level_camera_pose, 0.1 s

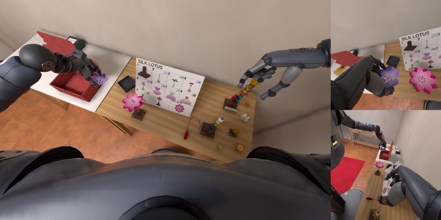R 255 298 199, -29 92 -28, -83 -9 55, 35, tips 15 12 125, 15 81 126, 6 44 74, -10 40 66, -22 39 59. L -309 453 358, 20 98 -10, 6 -11 -99, 37, tips 15 -11 124, 15 -82 125, 6 -44 71, -10 -40 64, -22 -39 58. Base. Head 0 66. Camera 806, 0 91 41, 100 0 0
R564574300471592472417491555035t500500500i500500500m500500500r500500500l500500500 L423613340520598490506489401037t500500500i500500500m500500500r500500500l500500500 B500500500 E500500

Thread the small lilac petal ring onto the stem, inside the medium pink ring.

R564574300471591472417491555035l500501499 L430623338526596491494493400035t500498500i500501500l500500501 E501500
